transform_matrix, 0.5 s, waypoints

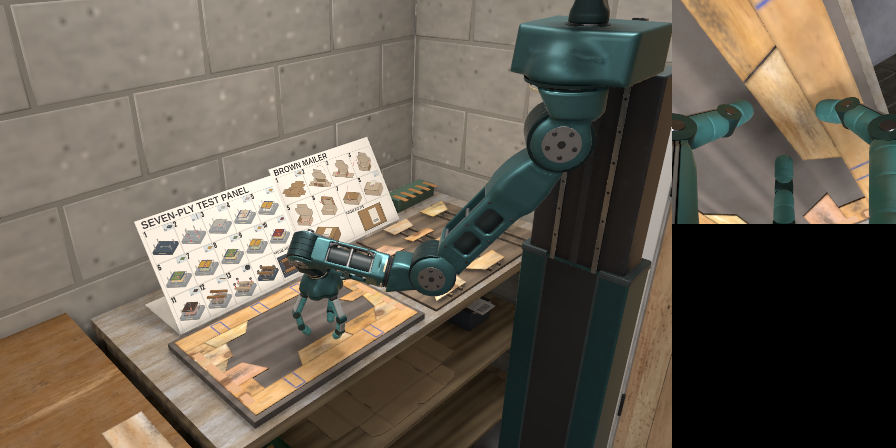R 273 -404 63, 1 6 -100, 88 47 4, 62, tips 0 -39 152, 34 20 152, -34 20 153. Base. Camera 1001 436 867, -61 -66 -44, -72 69 -3
matrix: -0.467 0.884 0.009 0.273 0.883 0.465 0.062 -0.404 0.050 0.037 -0.998 0.063; gripper: 0.062; thumb: 0.000 -0.039 0.152; index: 0.034 0.020 0.152; middle: -0.034 0.020 0.153
base: 0.000 0.000 0.000

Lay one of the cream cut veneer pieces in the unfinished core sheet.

matrix: -0.466 0.885 0.008 0.273 0.883 0.465 0.063 -0.404 0.052 0.037 -0.998 0.080; index: 0.035 0.020 0.152; middle: -0.034 0.019 0.153
